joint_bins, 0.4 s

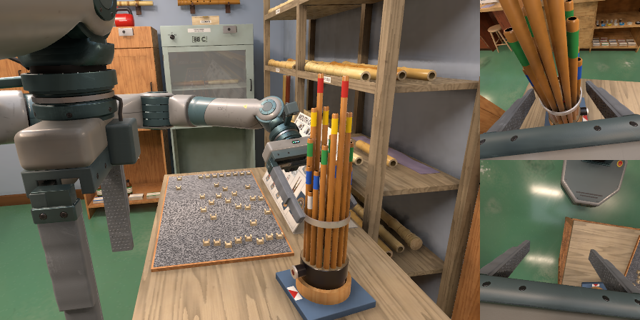R joints 111 50 -88 124 -68 97 -104, 469 -231 277, 0 0 -100, 0 100 0, 128. L joints 85 28 -85 67 -56 50 -51, 805 24 195, 21 -79 -58, -97 -26 0, 110. Torso joints 617. Base. Camera 567 -526 489, 13 94 -31, 99 -14 -3

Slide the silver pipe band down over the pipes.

128 128 128 128 128 128 128 255 133 147 126 142 136 133 124 219 128 128 128 128
